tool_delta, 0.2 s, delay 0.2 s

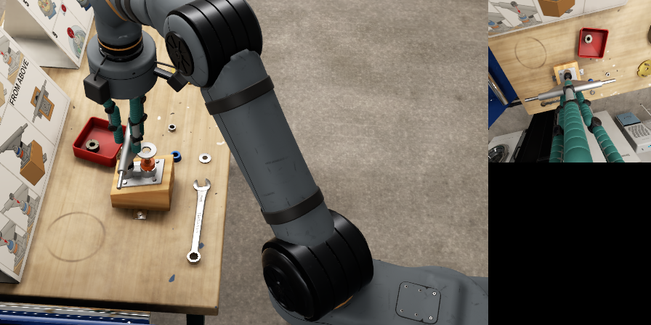R -143 921 798, 0 100 0, -46 0 89, 25. Camera 1076, 4 77 63, 100 -5 0

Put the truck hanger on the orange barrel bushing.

R499501508500500500475
